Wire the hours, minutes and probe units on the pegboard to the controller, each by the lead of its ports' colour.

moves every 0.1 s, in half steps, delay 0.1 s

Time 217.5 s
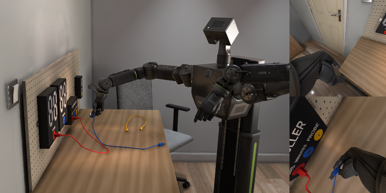C514 R428638699474556422491579560000t497538600i515539603m505538553r491536547l482535543e511578745 L554588548468584545549474583013t512479604i513443605m506464562r492466555l482468550e655543540

R518500495539478510500
R518500493539478512500
R518502493537478512500
R520502493537476512500
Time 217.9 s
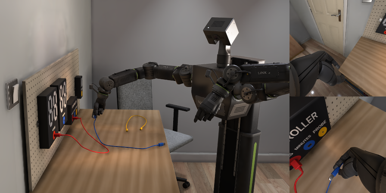C514 R431638698480572434477562575000t497538600i515539603m505538553r491536547l482535543e511578745 L554588548468584545549474583013t512479604i513443605m506464562r492466555l482468550e655543540

R520504495537476514500
R520504493537476516500
R520506493537476516500
R520506493535476516500
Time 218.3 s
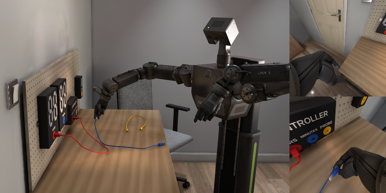C514 R434640698481584449461541582000t497538600i515539603m505538553r491536547l482535543e511578745 L554588548468584545549474583013t512479604i513443605m506464562r492466555l482468550e655543540

R520508493535476518500
R520512493533476520500
R522516493533476520500
R526522494531476520500
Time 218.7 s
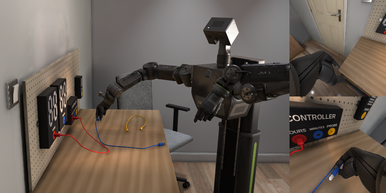C514 R437642697478591464445519582000t497538600i515539603m505538553r491536547l482535543e512578746 L554588548468584545549474583013t512479604i513443605m506464562r492466555l482468550e655543540

R528528494529478520500
R528540494519486513500
R524546495
R518546497502498502500
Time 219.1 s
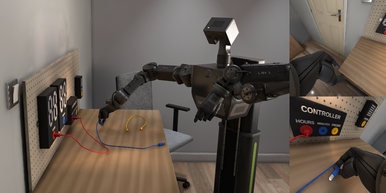C514 R441647696472593476435500576000t497538600i515539603m505538553r491536547l482535543e512580746 L554588548468584545549474583013t512479604i513443605m506464562r492466555l482468550e655543540

R512538499
R506526498
R504518500
R502510500
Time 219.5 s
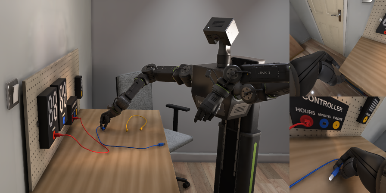C514 R443654696471593476435500576000t497538600i515539603m505538553r491536547l482535543e511582745 L554588548468584545549474583013t512479604i513443605m506464562r492466555l482468550e655543540

R502506500
hold
hold
Rt516506500i500496498
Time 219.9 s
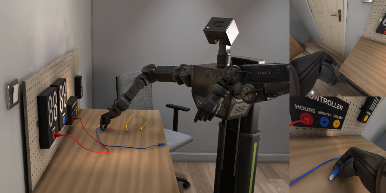C514 R443655696471593476435500576000t497538600i515540603m505538553r491536547l482535543e511583744 L554588548468584545549474583013t512479604i513443605m506464562r492466555l482468550e655543540

Rt516509499i500494497
Rt516510499i501492496
Rt517509499i501494497
Rt517506501i501496499
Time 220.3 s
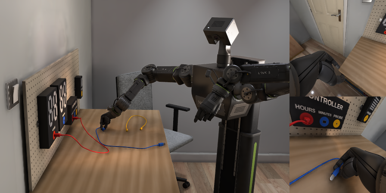C514 R443655696472593476435500576000t496538600i515539603m505538553r491536547l482535543e511583744 L554588548468584545549474583013t512479604i513443605m506464562r492466555l482468550e655543540

Rt517504501i500499499
Rt513504501i500499500
Rt512497502i499506501m500499503r500500501l500500501
Rt512489504i498514502m500499507r500499505l500499503
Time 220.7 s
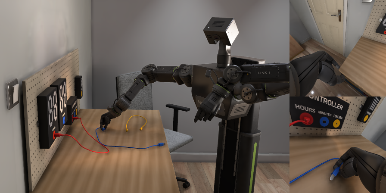C514 R443655696472593476435500576000t497538600i515539603m505538553r491536547l482535543e511583744 L554588548468584545549474583013t512479604i513443605m506464562r492466555l482468550e655543540

Rt512485504i498517502m500500507r500498507l501498506
Rt514486503i498513501m500500505r500499506
Rt511489501i498508500m500501503r500499504
Rt508493500i499503500m500500502r500500502
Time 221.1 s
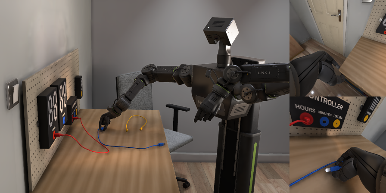C514 R443655696472593476435500576011t510523604i513557605m505537560r491534554l482533549e511583744 L554588548468584545549474583013t512479604i513443605m506464562r492466555l482468550e655543540

Rt502499500i499500500l500500501
Rt498502500l500500501
Ri500499500m500499501
Ri500499500
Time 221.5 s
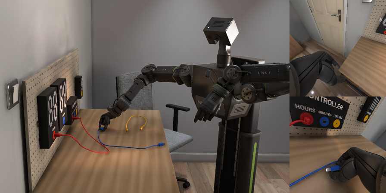C514 R443655696471593476435500576015t514520604i512558605m505537562r491534555l482533550e511583744 L554588548468584545549474583013t512479604i513443605m506464562r492466555l482468550e655543540

R502494500t499500500
R502488500t500504499i501494499
R502480500t500501500i500499500
R504474506498496502500
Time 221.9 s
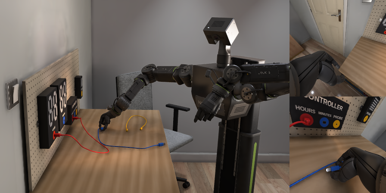C514 R443654696471593476435500576011t513522604i513555605m505536562r491534555l482533550e511582744 L554588548468584545549474583013t512479604i513443605m506464562r492466555l482468550e655543540

R507472516492484507500
R510472529485472511500
R514472535481464515500
R516472537481462515500
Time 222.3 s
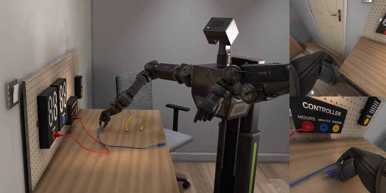C514 R444650698470591470429500571012t513522604i513556605m505536562r491534555l482533550e515578748 L554589548468584545549474583013t512479604i513443605m506464562r492466555l482468550e655543540

R516474533483464515500e552452533
R514478531485468511500e545464525
R511482525487476509500e535476518
R509488519490482507500
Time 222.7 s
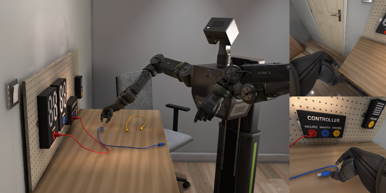C514 R446645704471584453415500552012t513522604i513557605m505536562r491534555l482533550e524569754 L554588548468584545549474583013t512479604i513443605m506464562r492466555l482468550e655543540

R505492510494488504500
R506494506
hold
hold
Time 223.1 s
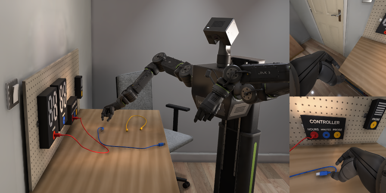C514 R447644706473581448411500546012t513522604i513557605m505536562r491534555l482533550e527566756 L554588548468584545549474583013t512479604i513443605m506464562r492466555l482468550e655543540

R502498500500500502500
hold
hold
hold
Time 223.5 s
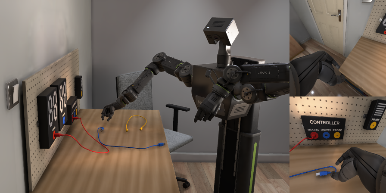C514 R447644706473581448411500546012t513522604i513557605m505536562r491534555l482533550e527566756 L554588548468584545549474583013t512479604i513443605m506464562r492466555l482468550e655543540

hold
Re506510504
Re511520509
Re519530513
Re519534513
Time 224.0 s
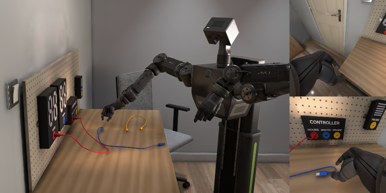C514 R447644706473581448411499546012t513522604i513557605m505536562r491534555l482533550e528568757 L554588548468584545549474583013t512479604i513443605m506464562r492466555l482468550e655543540

Re517534511
Re519536509 Le498500500
Re522538507
Re524544507
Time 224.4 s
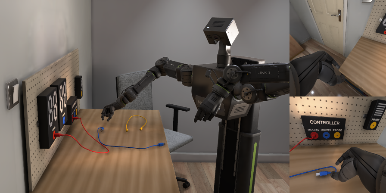C514 R447644706473581448411500546012t513522604i513557605m505536562r491534555l482533550e531573759 L554588548468584545549474583013t512479604i513443605m506464562r492466555l482468550e655543540

Re522548505
R502498500e526552506
Re528558504
Re530568500
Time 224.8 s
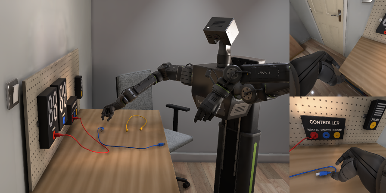C514 R447644706473581448411499546012t513522604i513557605m505536562r491534555l482533550e536581760 L554588548468584545549474583013t512479604i513443605m506464562r492466555l482468550e655542539

R502498500e532574496
Re533582490
Re533590482
Re532598474
